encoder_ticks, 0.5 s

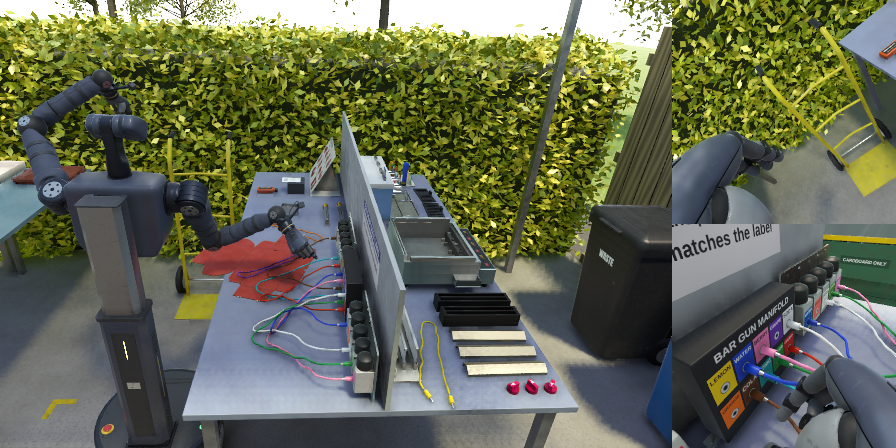R joints 34 -1 80 121 119 74 -103, 146 -665 166, 14 -60 -79, -97 -22 0, 10, tips 15 29 125, 15 65 126, 6 44 72, -10 41 63, -21 38 58. L joints 129 33 -82 85 91 -99 52, 530 143 588, 0 0 -100, -100 0 0, 96, tips 15 12 123, 21 -106 124, 4 -106 125, -13 -107 122, -28 -104 102. Torso joints 761. Base. Camera -1390 -627 1081, 89 -7 -45, -6 -100 4
2430,2039,2960,3426,3403,2887,874,10,15,29,125,15,65,126,6,44,72,-10,41,63,-21,38,58,3512,2424,1114,3018,3080,923,2644,96,15,12,123,21,-106,124,4,-106,125,-13,-107,122,-28,-104,102,761,0,0,2048

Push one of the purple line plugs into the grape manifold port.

2253,2011,2725,3397,3494,2988,1002,10,15,29,125,15,65,126,6,44,73,-10,41,65,-21,39,60,3513,2423,1114,3015,3080,922,2643,96,15,12,123,21,-106,124,4,-106,125,-13,-107,122,-28,-104,102,760,0,0,2048
